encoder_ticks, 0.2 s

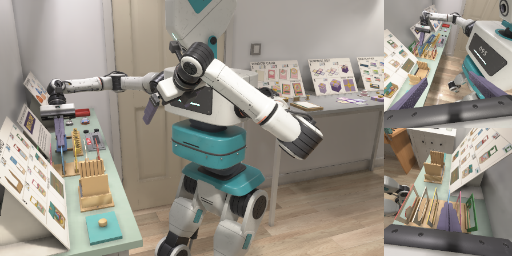R joints -28 83 31 93 -55 74 -68, 434 -410 108, 31 62 -72, 89 -45 0, 1. L joints 87 50 -51 104 -43 92 -25, 339 94 320, -29 -70 -65, -96 19 22, 128. Torso joints 326. Base. Camera 986 794 579, -70 -65 -31, -68 73 1
1732,2998,2396,3109,1419,2891,1272,1,3035,2612,1467,3236,1555,3091,1761,128,326,0,0,2048

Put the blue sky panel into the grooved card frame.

1743,2999,2414,3111,1415,2912,1292,0,3035,2612,1467,3237,1555,3091,1761,128,326,0,0,2048
